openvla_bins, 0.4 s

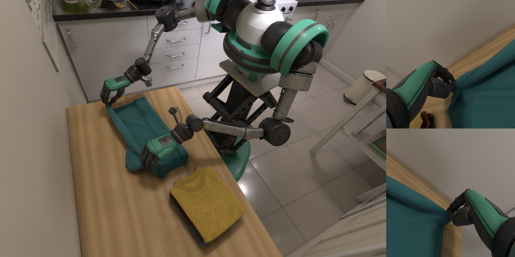R -370 -111 881, -46 76 46, -67 5 -74, 0, tips 12 47 121, 17 59 126, 4 56 126, -12 50 122, -27 51 110. L -164 121 719, -45 74 49, 69 -6 72, 0, tips 16 -46 121, 21 -59 126, 4 -55 124, -12 -51 122, -28 -53 110. Base. Camera 1485, 11 -64 -76

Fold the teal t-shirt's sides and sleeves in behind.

136 124 133 121 121 133 0 128 128 128 128 128 128 128 128 128 128 128 128 128 128 128 136 122 131 120 115 130 0 128 128 128 128 129 128 128 128 128 128 128 128 128 128 128 128 128 128
